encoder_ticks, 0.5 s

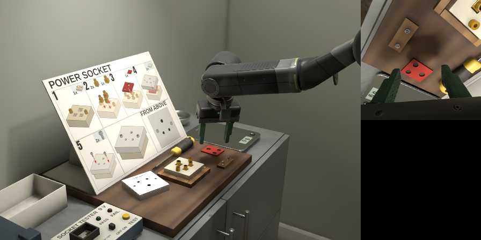R joints -23 42 59 -13 69 57, 689 153 90, 24 -13 -96, 49 87 1, 63. Torso joints 263. Camera -58 892 550, 72 -59 -36, -63 -78 1
1781,2531,2722,1900,2831,2694,63,263

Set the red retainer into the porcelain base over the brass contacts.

1855,2462,2929,1980,2370,2148,62,263
